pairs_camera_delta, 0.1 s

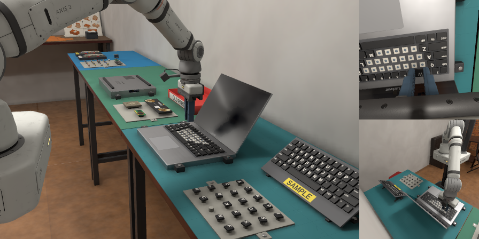R 33 -8 1237, -1 95 31, -34 -30 89, 15. Base. Camera 1256, 1 -95 -32

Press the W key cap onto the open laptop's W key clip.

position x=+0 y=-1 z=+5 rotation rx=+0.0 ry=-1.9 rz=-0.6 grip=-5 | base forward=+0 left=+0 turn_left=+0.0
